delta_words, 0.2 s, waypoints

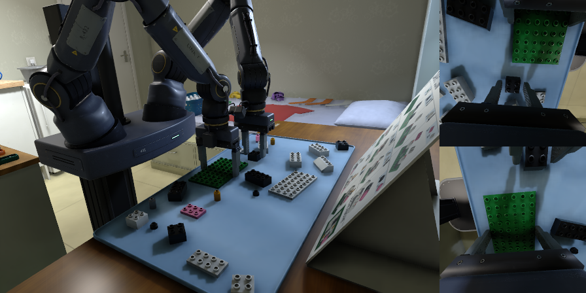R -22 327 715, 0 100 0, 84 0 -54, 95. L 85 317 799, 0 100 0, -81 0 58, 45. Base. Camera 346, -2 34 94, 100 7 0

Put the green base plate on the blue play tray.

R right 0 open 15 L down 3 tipaway 0 close 40 B500500500
